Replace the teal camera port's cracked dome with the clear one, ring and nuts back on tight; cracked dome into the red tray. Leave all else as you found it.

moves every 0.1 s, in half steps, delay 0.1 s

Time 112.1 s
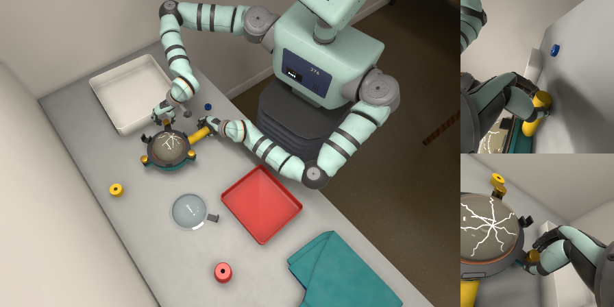C561 R442723407500600500400500492032t513517605i518561606m503562605e452663481 L477740408447585499557534426025t511481604i517443605m503443605e569703345

Rt499505500i500494500m500495500
Rt499504500i500494500m500494500
Rt500499500i500494500m500494500
Rt500499500i500498500m500495500
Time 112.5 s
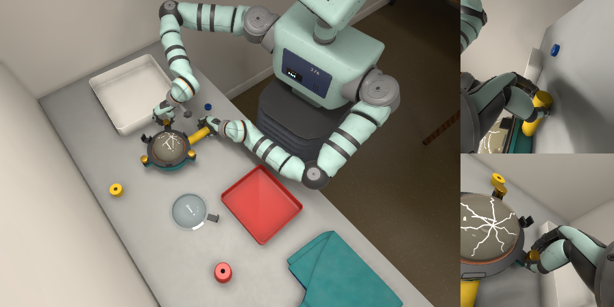C561 R442723407500600500400500492022t513521605i518555606m503556606e452663481 L477740408447585499558534426025t512481604i517443605m504443605e569703345

R504496499500492500500t500504499i500496499m500499499
R504494499499452498500t501512497i500493497m501498498
R506492501501408497500t501518495i499489496m501496498
R505492504500388500500t501518495i499488496m501494498
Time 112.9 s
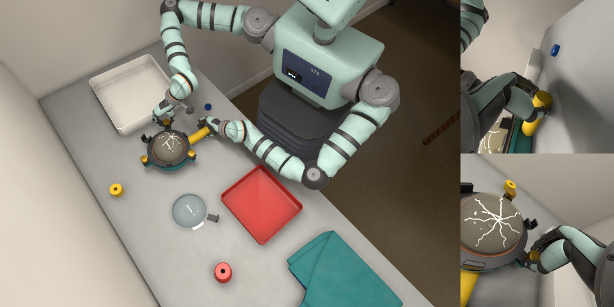C561 R442723406501600500403501477020t513522604i518553606m503555605e452663485 L477740408447585499558535426025t512481604i517443605m504443605e569703345

R504492502498384501500t500516495
R504492502498392501500
R502492503497402499500
R501494502497406499500
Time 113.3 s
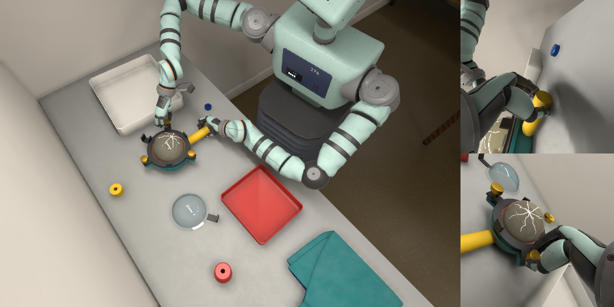C561 R443723407500600502460502408018t513523604i518553606m504555606e456659498 L477740408447585499558535426025t512481604i517443605m504443605e569703344

R500494500497408499500
R500494500499406498500
R500496500499398498500
R502494499499398498500
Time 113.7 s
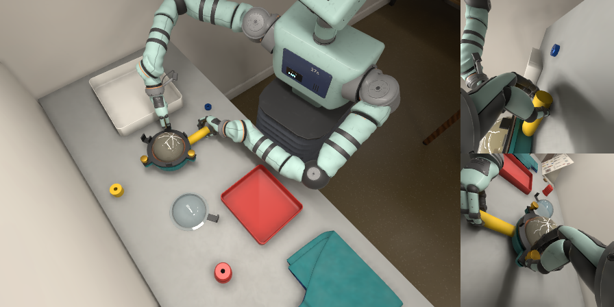C561 R443722407500600501530501404018t513523604i518553606m504555606e456661497 L477740408447585499558534426025t511481604i517443605m504443605e569703345

R502490499499432498500
R502488499
R504488499500496500500
R506490501
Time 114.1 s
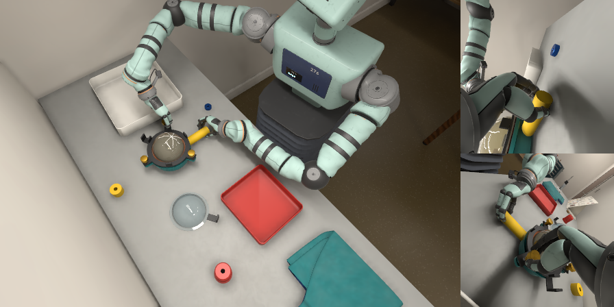C561 R442721407500600500565500424018t513523604i518553606m504555606e453667490 L477740408447585499558534426025t512481604i517443605m504443605e569703345

hold
hold
hold
R504482502500520500500
R506470505500546500500
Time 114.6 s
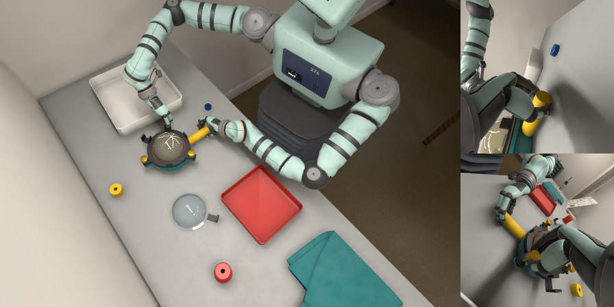C561 R443721407500600500565500424018t513523604i518553606m504555606e453667489 L477740408447585499558535426025t511481604i517443605m504443605e569703345

R516472513501568502500
R527482522501584502500
R533488526498590501500
R536494528497590499500
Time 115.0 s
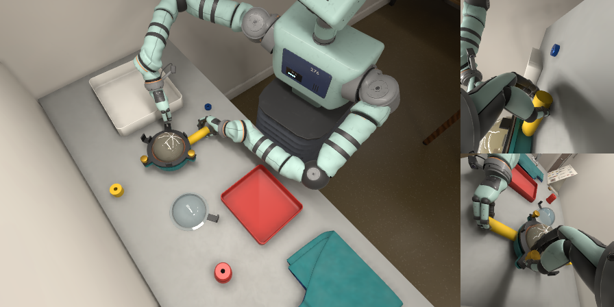C561 R445716410500600501521502402018t513523604i518553606m504555606e457658501 L477740408447585499558535426025t511481604i517443605m504443605e569703344

R536510528500588500500
R534524525500584500500
R523550516498574501500
R511578509498560501500
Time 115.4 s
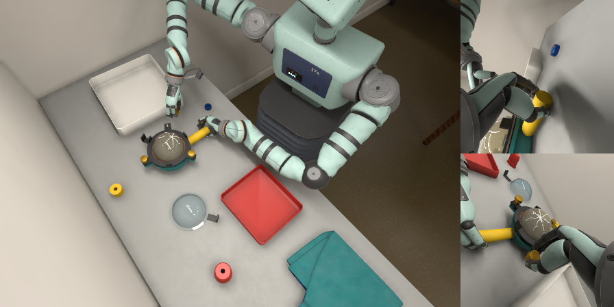C561 R453719416500600501457501410018t512523604i518553606m504555606e462652507 L477740408447585499558535426025t511481604i517443605m504443605e569703344

R505580504498542501500t502515496m500493497
R504562502498526501500
R503540501501514502500
R503524501501508502500
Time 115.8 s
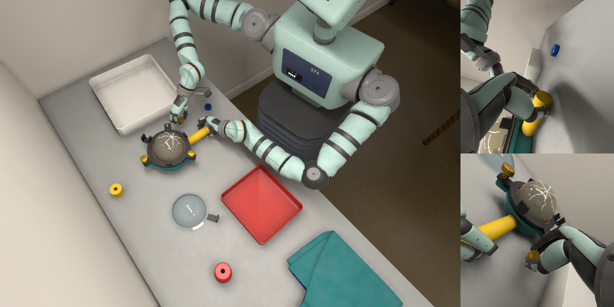C561 R454735417500600499429500429018t513523604i518553605m503555605e458663503 L477740408447585499558534426025t512481604i517443605m504443605e569703344

R503512501
R503506501500502500500
R501502502
hold
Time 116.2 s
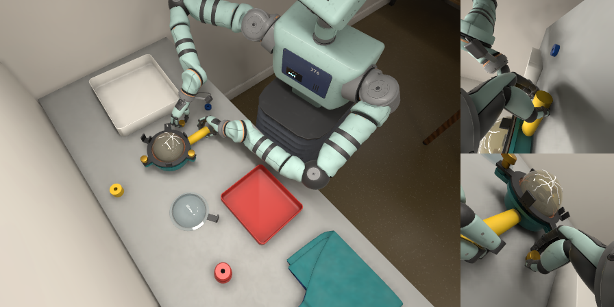C561 R454739417500600500427500432018t513523604i518552605m503554605e457667501 L477740408447585499558535426025t511481604i517443605m504443605e569703345

hold
Rt502515496i500491497m500495498
Rt501507499i500496499m500498499
Rt500499500i500501500m500501500
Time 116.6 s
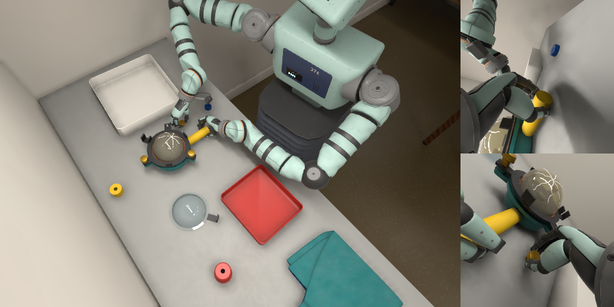C561 R454739417500600500427500432018t513522604i518552605m503554605e457667501 L477740408447585499558535426025t511481604i517443605m504443605e569703345

hold
Rt500498500i500502500m500502500
Rt500498500i500502500m500502500
Rt500496500i500504500m500504500
Rt500493500i500509500m500507500
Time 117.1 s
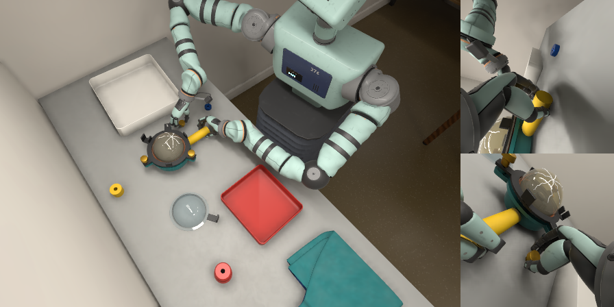C561 R454739417500600500427500432023t513520605i518555606m503556605e457667501 L477740408447585499558535426025t511481604i517443605m504443605e569703345

Rt500496500
hold
Rm501503500
Rm501503500
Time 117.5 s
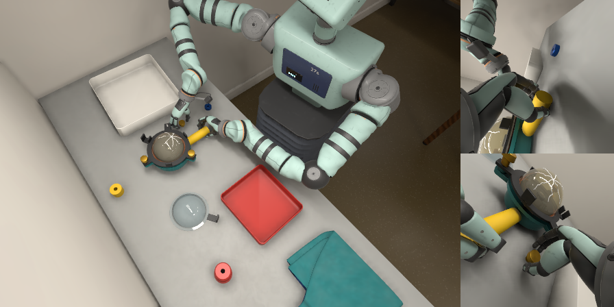C561 R454740417500600500427500432035t513515605i518564606m503562605e457667501 L477740408447585499558535426025t511481604i517443605m504443605e569703345

hold
hold
R503470498501506502500m500503501
R503442498501510502500 Lt509448463m500522489
R502412496500514500500
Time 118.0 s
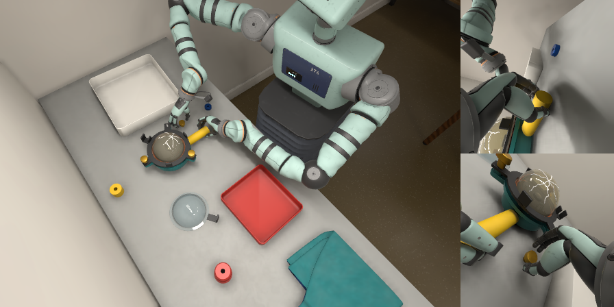C561 R454736417500600500424500435036t513515605i518564606m503564605e457666501 L477740408447585499558534426025t512481604i517443605m504443605e569703344

R499396491500522500500m500500499
R487402470500534500500
R473418446502542499500m500499500
R461448422502546499500m500499500e470516392
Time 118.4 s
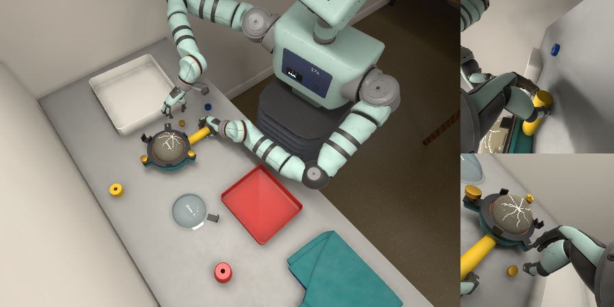C561 R452716413500600499412500452037t513515605i518564606m503564605e456659499 L477740408447585498558535426025t513481604i518444605m508443605e569703345

R455474407501550502500
R452488402499550503500
R450494403499550503500
R450496403499550503500
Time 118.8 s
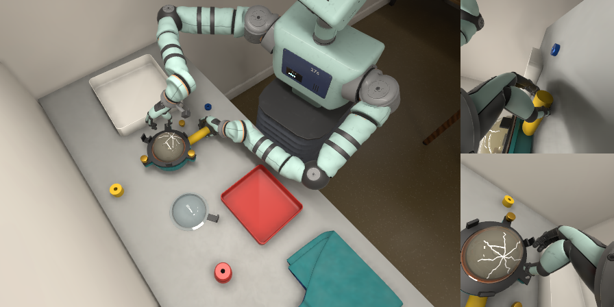C561 R441711393501600500401501487036t513515605i518564606m503564605e451663474 L477740408447585499558535426025t513481604i518444605m508443605e569703345

R450500403499550503500
R453512406499552503500
R461528418499554503500
R479540451499544506500
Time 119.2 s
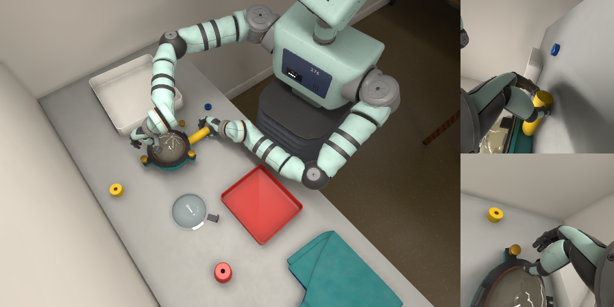C561 R429714372502600501403502526036t513515605i518564606m503564605e456665445 L477740408447585499558535426025t513481604i518444605m508443605e569703345

R496542483499530506500
R500534500498518504500 Lt509447463i498537477
R502520503497510502500
R504510502498504501500
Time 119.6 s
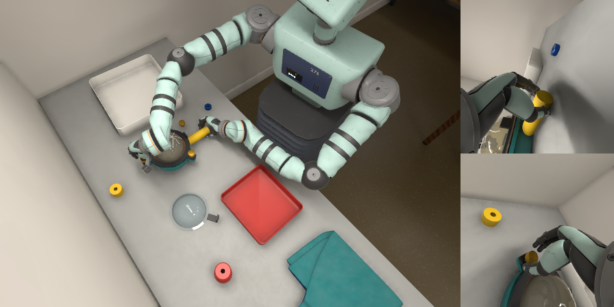C561 R427723368501600500411500545036t513515605i518564606m503564605e463670431 L477740408447585498558535426025t513481604i518444605m508443605e569703345

R504504502501502502500
hold
hold
hold
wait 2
